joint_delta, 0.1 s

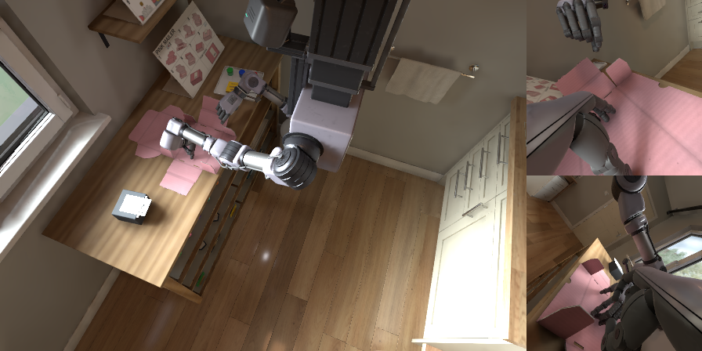R joints 1 4 122 51 -83 -72, 467 -133 119, 44 22 -87, 14 94 31, 16, tips 16 24 108, 23 68 110, 5 43 75, -11 40 66, -27 38 60. L joints 44 -17 43 27 -89 -90, 558 -6 15, -3 -3 -100, 20 98 -3, 96, tips 15 12 123, 26 -105 125, 5 -97 125, -16 -106 122, -40 -102 103. Torso joints 659. Base. Camera -33 661 1286, 17 -43 -88, -94 -33 -2

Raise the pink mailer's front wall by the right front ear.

R442457515445533423498t500500500i500498499m500500499r500500499l500501500 L497496485488510501500t500499500i500500500m500492501r500499500l501500500 B500500500
